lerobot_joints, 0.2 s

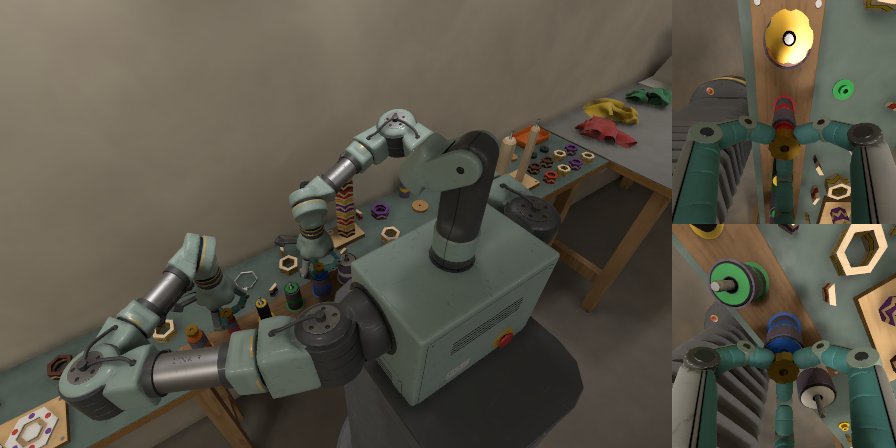R joints 98 1 -106 103 -111 86 -42, 392 74 112, -1 0 -100, 44 -90 0, 22, tips 0 -19 131, 16 9 131, -16 10 131. L joints 75 68 -80 122 -132 110 50, 394 338 112, 0 0 -100, 86 52 0, 22, tips 0 19 131, 16 -8 131, -17 -9 131. Torso joints 367. Base. Camera -229 330 924, 64 -33 -69, -52 -85 -7
{"right_j1.pos": 97.8, "right_j2.pos": 1.2, "right_j3.pos": -106.4, "right_j4.pos": 102.7, "right_j5.pos": -110.5, "right_j6.pos": 86.1, "right_j7.pos": -41.8, "right_grip.pos": 15, "right_thumb_x.pos": 0.0, "right_thumb_y.pos": -19.2, "right_thumb_z.pos": 131.0, "right_index_x.pos": 16.1, "right_index_y.pos": 9.1, "right_index_z.pos": 131.2, "right_middle_x.pos": -16.5, "right_middle_y.pos": 10.0, "right_middle_z.pos": 131.4, "left_j1.pos": 75.4, "left_j2.pos": 67.7, "left_j3.pos": -79.7, "left_j4.pos": 122.5, "left_j5.pos": -132.3, "left_j6.pos": 109.9, "left_j7.pos": 50.0, "left_grip.pos": 15, "left_thumb_x.pos": 0.0, "left_thumb_y.pos": 19.2, "left_thumb_z.pos": 131.4, "left_index_x.pos": 16.3, "left_index_y.pos": -8.4, "left_index_z.pos": 131.3, "left_middle_x.pos": -17.1, "left_middle_y.pos": -9.2, "left_middle_z.pos": 131.3, "t1.pos": 366.6, "forward.pos": 0.0, "left.pos": 0.0, "turn_left.pos": 0.0}

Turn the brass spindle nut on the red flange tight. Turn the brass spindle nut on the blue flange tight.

{"right_j1.pos": 94.9, "right_j2.pos": 2.1, "right_j3.pos": -102.3, "right_j4.pos": 102.9, "right_j5.pos": -115.2, "right_j6.pos": 91.9, "right_j7.pos": -5.2, "right_grip.pos": 5, "right_thumb_x.pos": 0.0, "right_thumb_y.pos": -1.0, "right_thumb_z.pos": 118.1, "right_index_x.pos": -9.4, "right_index_y.pos": -4.5, "right_index_z.pos": 108.4, "right_middle_x.pos": 8.7, "right_middle_y.pos": -6.0, "right_middle_z.pos": 108.5, "left_j1.pos": 81.7, "left_j2.pos": 67.9, "left_j3.pos": -87.0, "left_j4.pos": 122.6, "left_j5.pos": -129.0, "left_j6.pos": 106.4, "left_j7.pos": 14.2, "left_grip.pos": 5, "left_thumb_x.pos": 0.0, "left_thumb_y.pos": 1.3, "left_thumb_z.pos": 118.9, "left_index_x.pos": -8.0, "left_index_y.pos": 5.1, "left_index_z.pos": 109.9, "left_middle_x.pos": 8.1, "left_middle_y.pos": 4.7, "left_middle_z.pos": 108.6, "t1.pos": 364.6, "forward.pos": 0.0, "left.pos": -0.2, "turn_left.pos": 0.0}
